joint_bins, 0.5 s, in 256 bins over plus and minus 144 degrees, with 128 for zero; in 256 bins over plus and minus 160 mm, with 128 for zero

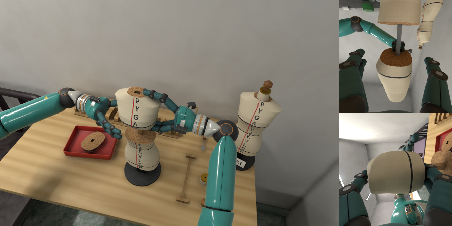R joints 67 44 -10 66 131 -80 118, 583 -143 350, 3 100 0, 1 0 -100, 105, tips 0 -66 145, 12 56 146, -12 56 146. L joints 83 38 -53 66 -22 52 8, 578 -76 297, -5 -100 0, 100 -5 1, 126, tips 0 75 145, 12 -74 146, -12 -74 146. Torso joints 467. Base. Camera 116 -339 834, 69 19 -70, 31 -95 5

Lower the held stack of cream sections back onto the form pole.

127 128 128 128 128 128 127 182 128 128 128 128 128 128 128 128 128 128 127 128 127 128 127 128 255 128 128 128 128 128 128 128 128 128 128 128 128 128
